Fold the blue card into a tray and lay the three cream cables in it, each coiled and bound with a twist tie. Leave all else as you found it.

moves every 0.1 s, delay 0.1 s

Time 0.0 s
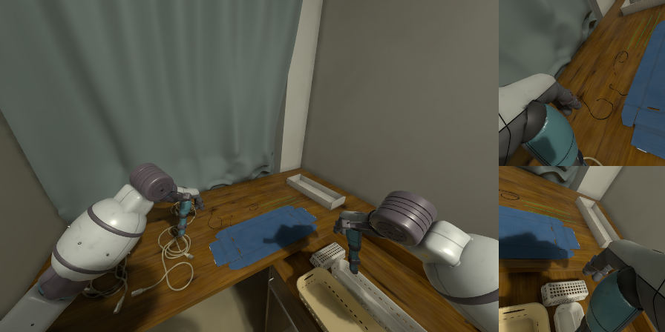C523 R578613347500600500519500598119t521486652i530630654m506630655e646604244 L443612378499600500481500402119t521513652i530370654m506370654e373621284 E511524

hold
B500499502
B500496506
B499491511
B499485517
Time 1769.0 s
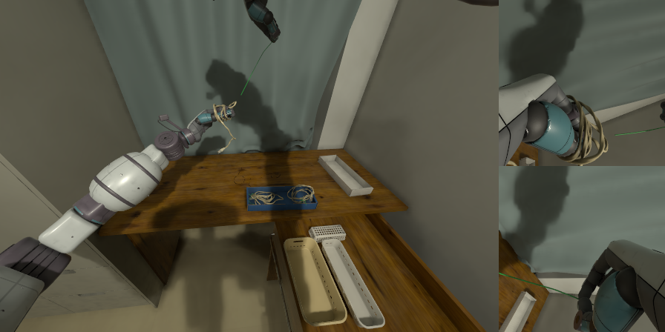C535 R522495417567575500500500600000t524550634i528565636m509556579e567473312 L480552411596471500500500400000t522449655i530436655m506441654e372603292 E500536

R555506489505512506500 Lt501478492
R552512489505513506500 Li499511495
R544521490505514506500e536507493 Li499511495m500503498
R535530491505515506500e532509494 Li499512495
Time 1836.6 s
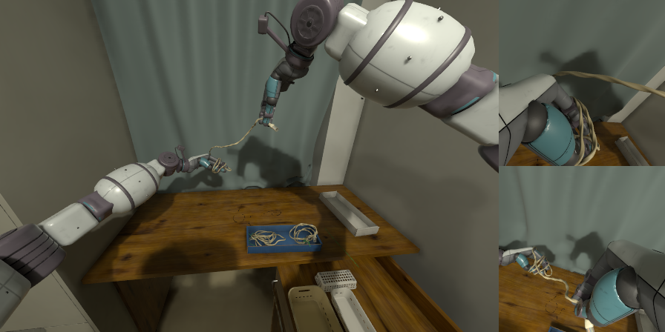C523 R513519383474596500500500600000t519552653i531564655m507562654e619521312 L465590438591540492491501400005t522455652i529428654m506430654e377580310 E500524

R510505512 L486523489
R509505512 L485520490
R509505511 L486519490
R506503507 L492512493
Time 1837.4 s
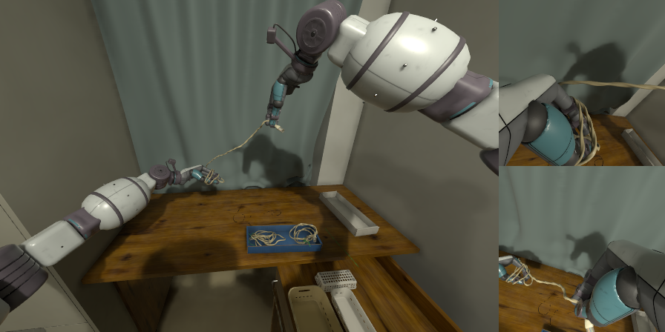C523 R518521390474597500500500600000t519552653i531564655m507562654e620523311 L458601432591541492491501400005t522455652i529428654m506430654e371588302 E500524

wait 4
R500500500
hold
hold
hold
Lt500504501i501498500m500497500
Lt500506501i501495500m500494500
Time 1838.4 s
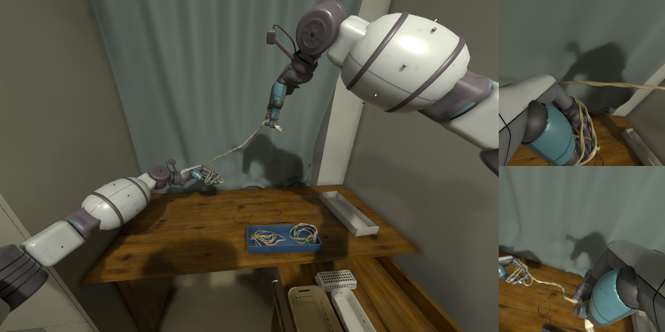C523 R518521390474597500500500600000t519552653i531564655m507562654e620523311 L458602432591541492491501400005t522455652i529428654m506430654e371588302 E500524

Lt500508502i500493501m500491501
Lt499509501i500493501
Lt499511502i500493501m499491502
Lt499513502i501493501m499491502
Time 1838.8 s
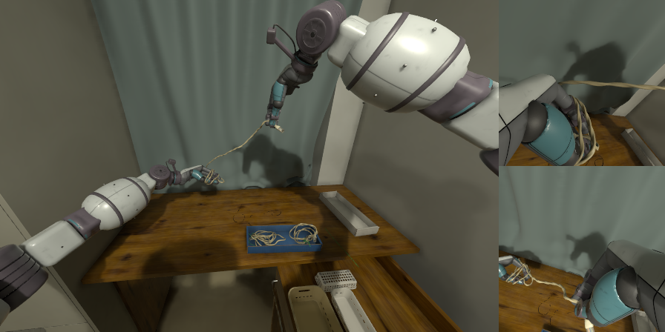C523 R518521390474597500500500600000t519552653i531564655m507562654e620523311 L458601432591541492491501400007t522454652i529426654m506427653e371588302 E500524

Lt499516502i501492501m499490501
Lt499518502i501491501m499490501
Lt499520502i501491501m499490501
Lt499523503i501491501m499489502
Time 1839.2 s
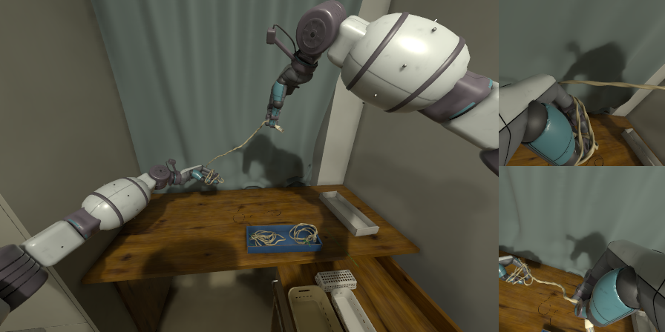C523 R518521390474597500500500600000t519552653i531564655m507562654e620523311 L458601432591541492491501400008t522453651i530424654m506425653e371588302 E500524

Lt499525504i501490502m499488503
Lt499527504i501489502m498487503
Lt499528503i501488502m498487503
Lt499529503m498486503
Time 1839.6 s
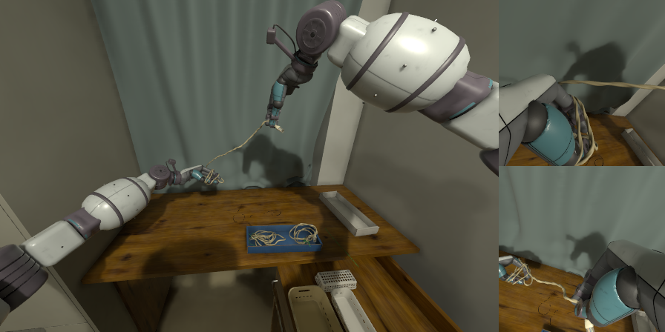C523 R518521390474597500500500600000t519552653i531564655m507562654e620523311 L458601432591541492491501400011t522455652i530424654m506424653e371588302 E500524

Lt499530502i501488502
Lt499531502m498485503
Lt499533502i501487502
Lt499534502i501487502m498484503
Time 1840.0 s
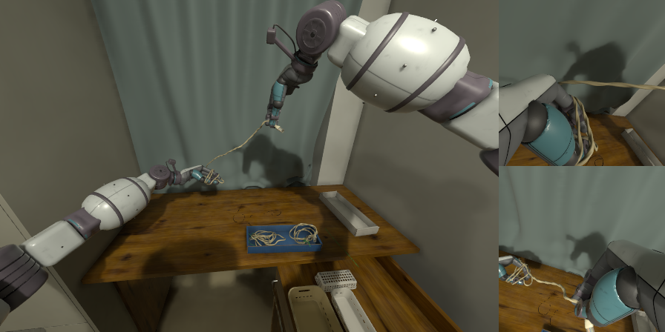C523 R518521390474597500500500600000t519552653i531564655m507562654e620523311 L458601432591541492491501400012t521456652i530423654m506424654e371588302 E500524

Lt500535502i501486502
Lt500536502i502486502m498483503
Lt500538501m498483502
Li502485502
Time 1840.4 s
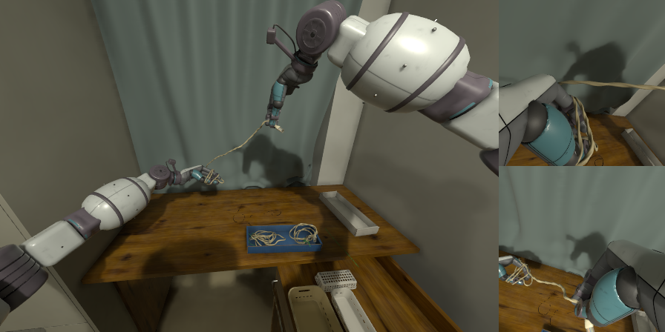C523 R518521390474597500500500600000t519552653i531564655m507562654e620523311 L458601432591541492491501400013t522457652i529423654m506423654e371588302 E500524

Lm498482502
Li502484502
Lm498480503
R500500499 L500499501i502483502
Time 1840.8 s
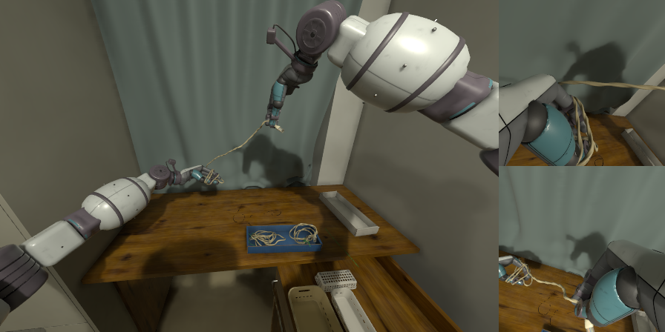C523 R518521390474597500500500600000t519552653i531564655m507562654e620523311 L458601432591541492491501400013t522457652i530423654m506424654e371588302 E500524

R497496491 L506490508m498479503
R494492482 L513478517i502482502m498479503e514484518
R491488476 L518468522m498478503
R490489475 L518466522
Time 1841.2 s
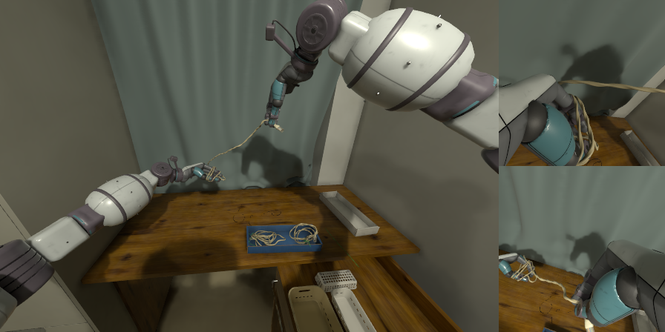C524 R517520387474597500500500600000t519552653i531564655m507562654e621522311 L459599434591540492491500400014t522457652i530423654m506423654e374585305 E500524

R487493475 L517466520i502481502m497478503
R484494477 L513461520m497478503
R482495479e495491501 L511456519t500538502
R480498479499499501500e494493502 L510454518500500500500m497478503
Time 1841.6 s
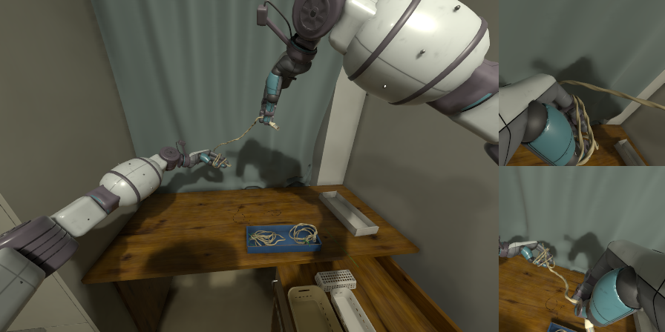C523 R512517377474597501500500600000t519552653i531564655m507562654e619520311 L466585444591540491490501400014t522457652i530422654m506422654e383577315 E500524

R479505480499496506500e499505502 L512455517500500499500i501481502m497477503
R479513481499493511500 L516456516500500497500i501481501
R481526485498491517500 L520462514499500495500i502480501
R481534488497488523500 L523463514499499493500m497478502e521484513
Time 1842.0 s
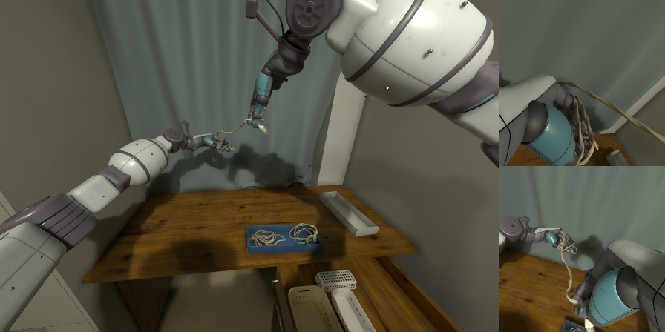C523 R503518368467594499495500600000t519552653i531564655m507562654e620521312 L472564452592538491490501401015t522457652i529422654m506421655e392567323 E500524

R483537493495487526500 L521461511499499492500i502480502e517484510
R484537497494487527500 L519457506499500492500t501539501i502480502e515484508
R485536500493489527500 L515453501500500492500e511485506
R486537503493490527500 L513452498500500492500i502480502e508486504
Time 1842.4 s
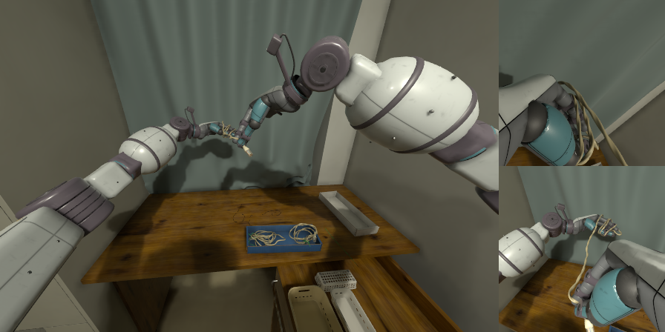C524 R494530363443581488480501598000t519552653i531564655m507562654e627544309 L479549456595530491490500400015t522456652i530422654m506421655e400560327 E500524

R490540508493492527500 L511455494499500491500e502489501
R493545514492495527500 L510456490499500491500
R495550519491498527500e501568481 L507458486499500491500t499541502i502480502
R495551521490500526500e494568481 L505459483499500492500t498541502
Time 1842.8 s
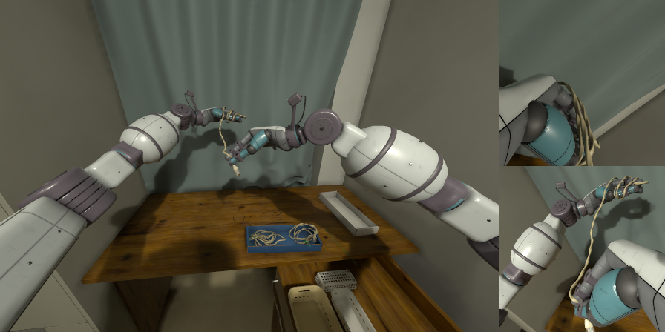C523 R488546366418550471467500594000t519552653i531564655m507562654e631571304 L486527454598517491491500400014t524455651i530421654m506421655e401555328 E500524

R497537516493500518500e493549486 L502472486499500494500
R499517507497500509500 L501487493
hold
Lm498479502
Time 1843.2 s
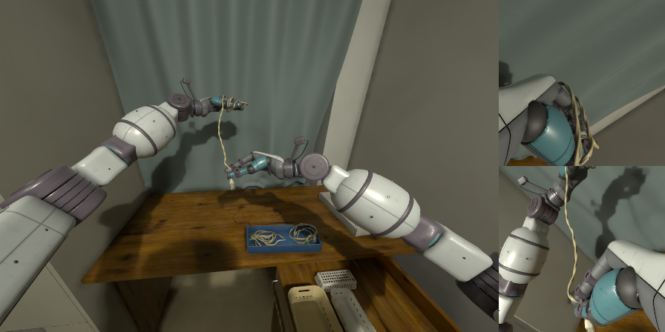C523 R486559371409524467466500594000t519552653i531564655m507562654e629590299 L488515449599509491491500400014t523455651i530421654m506421655e397553326 E500524

R500500501500501500500 L500501501
Lt498542502
R500500500
L500500500i503481502
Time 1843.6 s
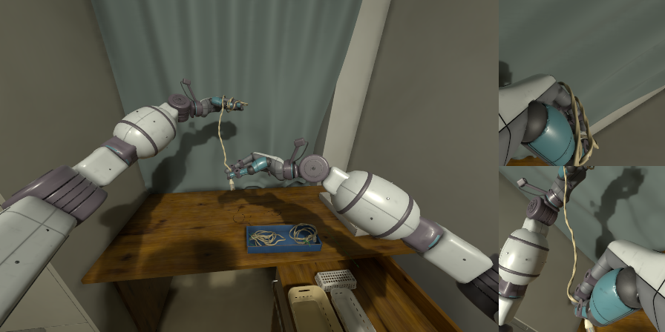C523 R486560371409524467466500594000t519552653i531564655m507562654e629591299 L488515449599508491491500400014t523455651i530421654m506421654e398553326 E500524

Lt498542502
hold
Li502481502
hold
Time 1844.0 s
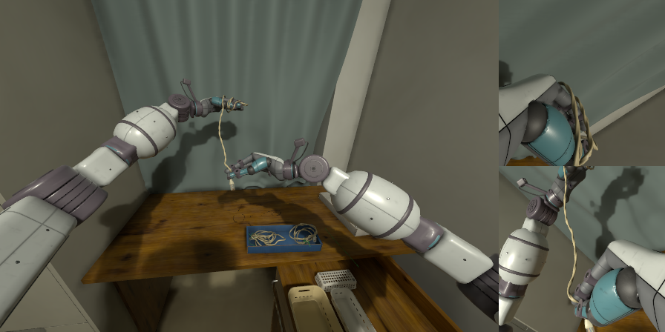C523 R486560371409524467467500594000t519552653i531564655m507562654e629591299 L488515449599508491491500400015t522456652i530420655m506421654e398553326 E500524

Lt500541502m497479503
Lt500540502i502482502
hold
Lt500539501
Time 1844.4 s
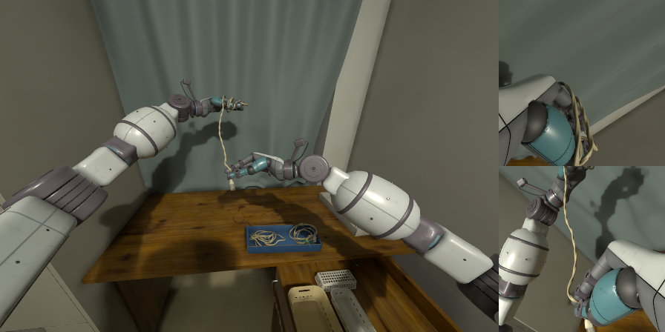C523 R486560371409524467467500594000t519552653i531564655m507562654e629591299 L488515449599508491491500400017t522458652i530420655m506421655e398553326 E500524

Li502483502
Lt501538501
R500497499501500498500 L496502501
R500491496502500495500 L486508503501500502500
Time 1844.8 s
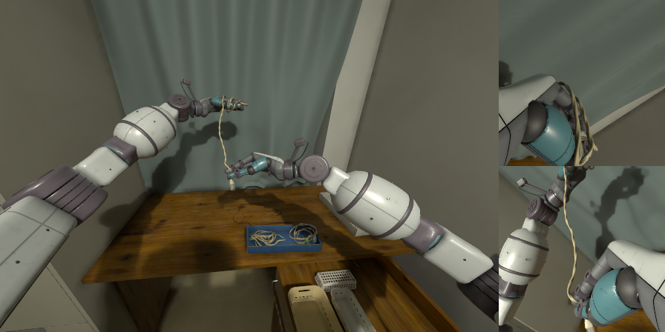C523 R486560371409524467467500594000t519552653i531564655m507562654e629591299 L488515449599508491491500400017t522457652i530420655m506420655e398553326 E500524

R500484493503500492500 L476512504501500503500i502484501
R499482492504500490500 L472514504500500503500m497480502
R501483493504500490500 L472512503500500503500t501538501i502485501
R507489495503500493500 L473509502
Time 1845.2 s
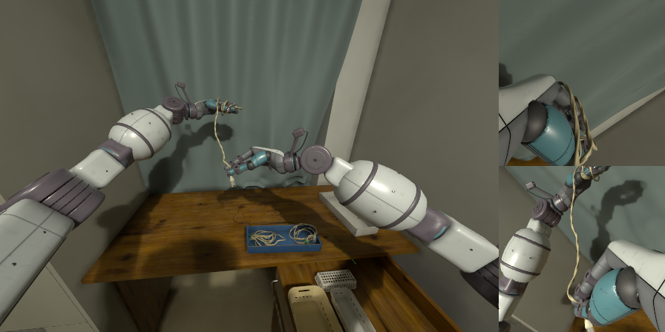C523 R486555369411534469467500594000t519552653i531564655m507562654e630583301 L480519450599511491491501400016t522457652i530420655m506420655e396554325 E500524

R516496498501500496500 L474504500
R524502502500500499500 L475499499e490495495
R524504503 L479495497e490493495
R515503502500499501500 L487495498i502485501e495496497
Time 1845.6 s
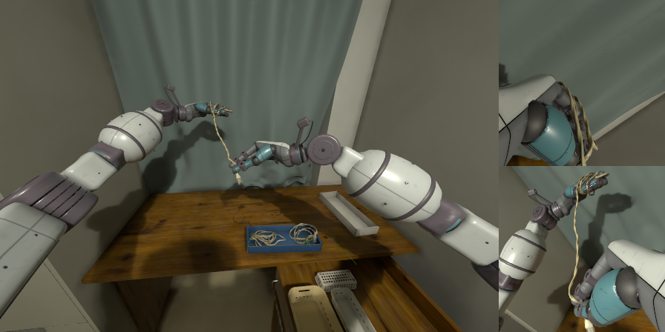C523 R492553368414541470467500594000t519552653i531564655m507562654e634579299 L469522451599513491491500400016t523456652i530420655m506421654e393555324 E500524

L496500499
Li502486502
R498501500500500500500
R499501499
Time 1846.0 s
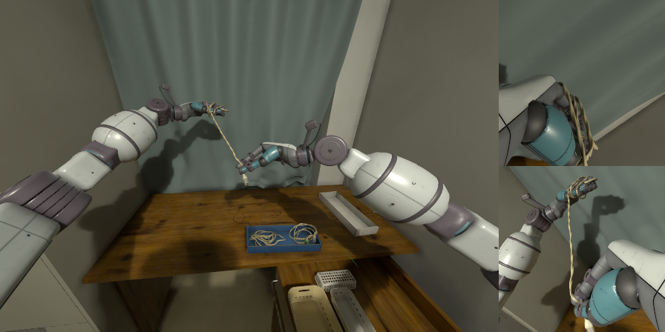C523 R495554369414540469466500594000t519552653i531564655m507562654e635580297 L465521450599513491491501400015t523456652i530420655m506421654e390554323 E500524

hold
hold
Li501487501
hold
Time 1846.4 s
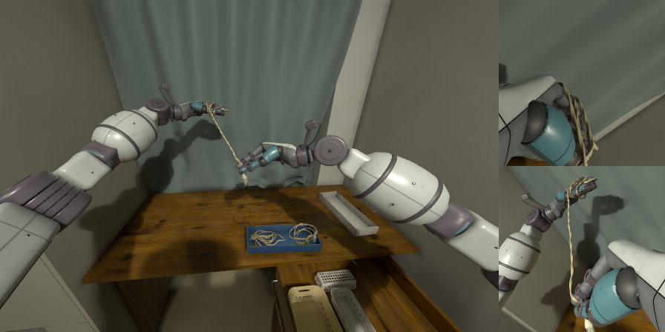C523 R495554369414540469467500594000t519552653i531564655m507562654e635580297 L465521450599513491491501400016t523457652i530420655m506421654e391554323 E500524

R499503501500500501500 L500498500
R497518511497499510500 L507485491499501497500i502487501
R495536524493499519500 L515471480499501494500
R496546535492500521500 L520466471499501494500i502487501
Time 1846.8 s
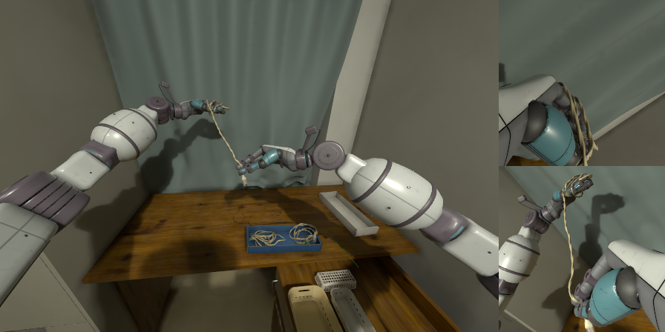C523 R495558372411532468466500594000t519552653i531564655m507562654e635583297 L467517448599510491491501400015t523457652i529421655m506421654e390554323 E500524

R497541541493501518500e468555499 L521468467499500495500i502487501e477497487
R497533544496501511500e466537507 L519472462500500496500e474494484
R498526547e466522514 L518479458m497480503
R500516550500502501500e468508519 L517484455
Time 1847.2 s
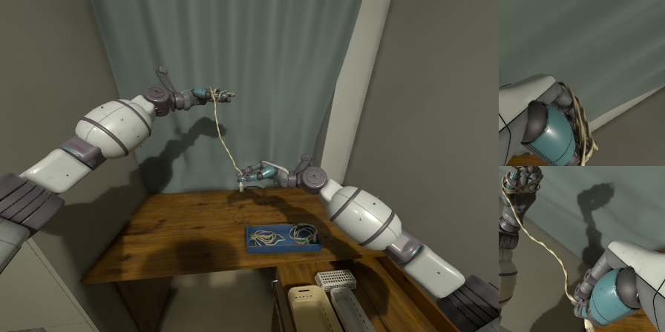C524 R493571386406510466466500594000t519552653i531564655m507562654e622605296 L475505435600504492491500400015t523457652i530421654m506421654e380553317 E500524

R501512551500503500500e471501521 L518492455
R502504552500506500500e474494522 L518499455
R503497553500507500500e477488522 L517504455
R503489552500508499500 L515508455m498481502
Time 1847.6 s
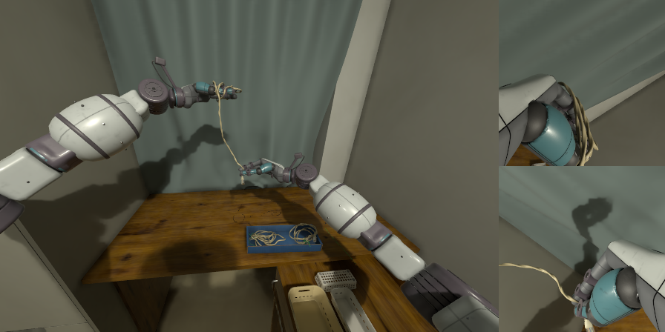C523 R494576411405509471471500596000t519552653i531564655m507562654e609607305 L483501414600503492492501400016t523457652i530421654m506420655e369550309 E500524

R501485550500509497500 L513513456500501501500i503487502
R498477546501510494500 L511519458500501502500
R497469542502510490500 L510525462500501504500
R495460537502510486500 L508533466500501505500e482496480
